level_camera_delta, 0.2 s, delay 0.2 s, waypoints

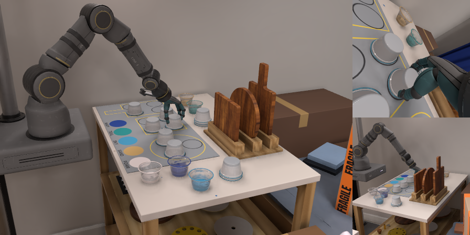R -7 582 1383, 7 99 -8, 75 0 66, 53, tips 12 6 104, 20 72 106, 5 72 106. Base. Camera 616, 0 38 92, 100 0 0

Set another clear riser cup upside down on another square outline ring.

R500498500500499500502t500498500i500501500m500501500 B501501499
